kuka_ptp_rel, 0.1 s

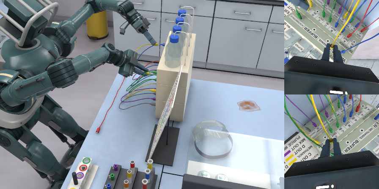R joints 123 8 -109 101 -114 53 -58, 515 105 212, 70 35 -62, 0 87 49, 12. L joints 129 73 -108 114 -88 54 -121, 518 275 270, 72 -33 -62, -3 87 -49, 12. Torso joints 283. Base. Camera 771 -1043 1048, -18 75 -64, 97 23 0

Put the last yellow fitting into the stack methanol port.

R: PTP_REL {A1 -0.53, A2 0.01, A3 -0.35, A4 -0.24, A5 -0.93, A6 -0.50, A7 0.12}
R: GRIP(0.0)
L: PTP_REL {A1 -0.46, A2 -0.24, A3 -0.03, A4 -0.38, A5 0.25, A6 -0.62, A7 -0.72}
L: GRIP(0.0)
